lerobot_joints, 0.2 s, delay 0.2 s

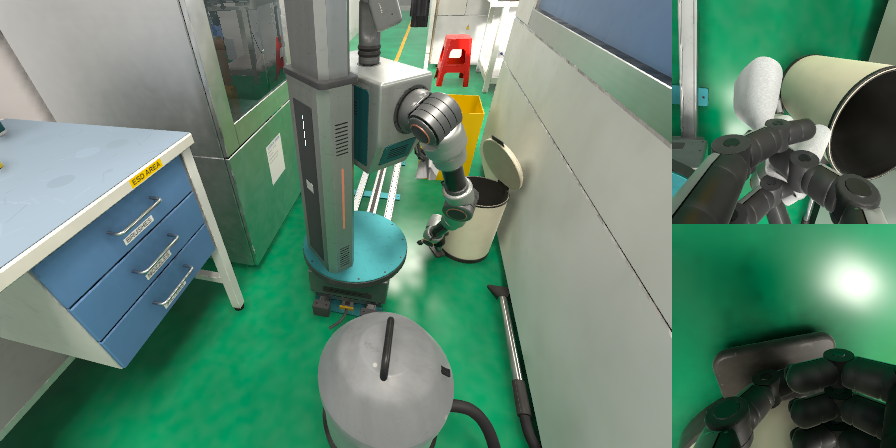R joints 31 6 -118 42 5 -25 42, 452 -72 29, 36 14 -92, 24 94 23, 0, tips 0 6 141, 23 11 108, 0 11 108, -23 11 108. L joints 35 28 -46 118 -136 100 19, 445 85 471, 21 -19 -96, 74 -61 28, 0, tips 0 -2 139, 23 13 140, 0 -13 151, -23 11 140. Torso joints 323. Base. Camera -556 -813 1165, 39 67 -64, 85 -53 -4
{"right_j1.pos": 30.7, "right_j2.pos": 6.3, "right_j3.pos": -117.8, "right_j4.pos": 41.6, "right_j5.pos": 4.6, "right_j6.pos": -24.6, "right_j7.pos": 42.0, "right_grip.pos": 0, "right_thumb_x.pos": 0.0, "right_thumb_y.pos": 6.2, "right_thumb_z.pos": 141.3, "right_index_x.pos": 23.0, "right_index_y.pos": 10.8, "right_index_z.pos": 108.2, "right_middle_x.pos": 0.0, "right_middle_y.pos": 11.4, "right_middle_z.pos": 108.0, "right_ring_x.pos": -23.0, "right_ring_y.pos": 10.8, "right_ring_z.pos": 108.1, "left_j1.pos": 34.9, "left_j2.pos": 28.5, "left_j3.pos": -46.5, "left_j4.pos": 117.7, "left_j5.pos": -135.7, "left_j6.pos": 100.2, "left_j7.pos": 19.5, "left_grip.pos": 0, "left_thumb_x.pos": 0.0, "left_thumb_y.pos": -2.1, "left_thumb_z.pos": 139.4, "left_index_x.pos": 23.0, "left_index_y.pos": 12.8, "left_index_z.pos": 140.2, "left_middle_x.pos": 0.0, "left_middle_y.pos": -13.3, "left_middle_z.pos": 150.8, "left_ring_x.pos": -23.0, "left_ring_y.pos": 11.2, "left_ring_z.pos": 140.3, "t1.pos": 322.6, "forward.pos": 0.0, "left.pos": 0.0, "turn_left.pos": 0.0}

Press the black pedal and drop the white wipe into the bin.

{"right_j1.pos": 30.0, "right_j2.pos": 5.2, "right_j3.pos": -118.1, "right_j4.pos": 39.4, "right_j5.pos": 5.2, "right_j6.pos": -23.8, "right_j7.pos": 41.8, "right_grip.pos": 7, "right_thumb_x.pos": 0.0, "right_thumb_y.pos": -15.5, "right_thumb_z.pos": 151.6, "right_index_x.pos": 23.0, "right_index_y.pos": 10.9, "right_index_z.pos": 108.1, "right_middle_x.pos": 0.0, "right_middle_y.pos": 11.8, "right_middle_z.pos": 108.5, "right_ring_x.pos": -23.0, "right_ring_y.pos": 10.9, "right_ring_z.pos": 108.0, "left_j1.pos": 34.9, "left_j2.pos": 28.4, "left_j3.pos": -46.4, "left_j4.pos": 117.6, "left_j5.pos": -135.6, "left_j6.pos": 100.2, "left_j7.pos": 19.4, "left_grip.pos": 0, "left_thumb_x.pos": 0.0, "left_thumb_y.pos": -15.1, "left_thumb_z.pos": 131.1, "left_index_x.pos": 23.0, "left_index_y.pos": 12.5, "left_index_z.pos": 140.2, "left_middle_x.pos": 0.0, "left_middle_y.pos": 14.4, "left_middle_z.pos": 138.4, "left_ring_x.pos": -23.0, "left_ring_y.pos": 10.7, "left_ring_z.pos": 140.1, "t1.pos": 322.2, "forward.pos": -0.1, "left.pos": 0.0, "turn_left.pos": 0.0}
